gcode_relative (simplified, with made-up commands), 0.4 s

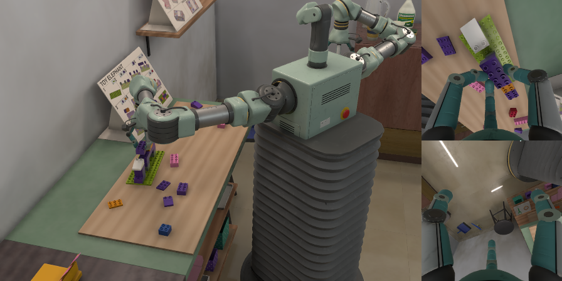R 261 -428 239, 0 0 -100, 37 93 0, 142, tips 0 -82 147, 71 41 147, -71 41 147. L 387 496 120, 6 5 -100, 73 68 8, 23, tips 0 31 146, 9 -11 142, -9 -10 142. Base. Camera -963 1226 1056, 68 -52 -52, -62 -78 -3

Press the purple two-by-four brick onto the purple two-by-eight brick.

T1 G91 G1 X-0.3 Y0.3 Z0.2
T2 G91 G1 X-0.1 Y0.4 Z-9.4 A0.0 B0.0 C0.0 S7.8
